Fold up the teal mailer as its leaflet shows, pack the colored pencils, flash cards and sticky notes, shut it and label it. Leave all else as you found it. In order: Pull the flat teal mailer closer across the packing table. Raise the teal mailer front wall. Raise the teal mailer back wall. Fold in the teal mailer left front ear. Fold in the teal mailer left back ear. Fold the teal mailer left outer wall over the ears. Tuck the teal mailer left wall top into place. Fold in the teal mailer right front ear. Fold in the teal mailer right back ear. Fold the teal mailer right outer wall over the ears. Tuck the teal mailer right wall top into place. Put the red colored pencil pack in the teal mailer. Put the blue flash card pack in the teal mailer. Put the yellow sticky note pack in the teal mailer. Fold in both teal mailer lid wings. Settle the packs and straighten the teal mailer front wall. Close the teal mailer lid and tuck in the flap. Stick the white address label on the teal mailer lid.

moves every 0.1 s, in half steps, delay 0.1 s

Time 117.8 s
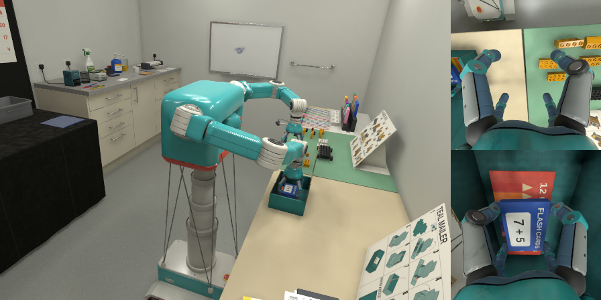C525 R586679525500600500539500408091t500446624i549500624m500551623r449500623e546606469 L597648594500600500462500593100t500557623i557500623m500444623r443500623e581592664

R498512500i486501499m496482499r519501499
Ri486501499m496482499r519501499
Ri486501499m496482499r519501499
Ri486501499m496482499r519501499
Ri486501499m496482499r519501499
Rt500504501i493501500m498491500r510501500
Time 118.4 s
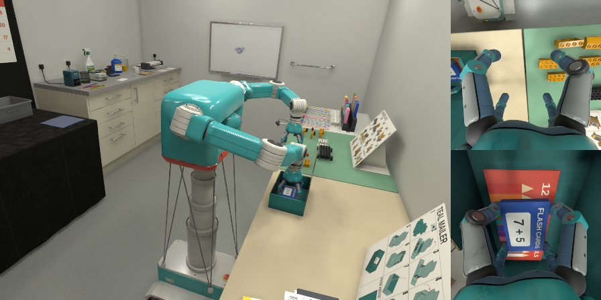C525 R586681525500600500539500408092t500446624i550500624m500551623r448500623e546607469 L597648594500600500462500593100t500557623i557500623m500444623r443500623e581592664

Rt500500501i500500501m500499500r500500501
Rt500498500i501500500m500501500r499500500
Rt500497500i502500500m500503500r498500500
Rt500496499i503500500m500503500r497500500
Rt500493499i510500500m500508500r492500500
Rt500493499i511500499m500510500r490500499
Rt500496500m500507500r493500500
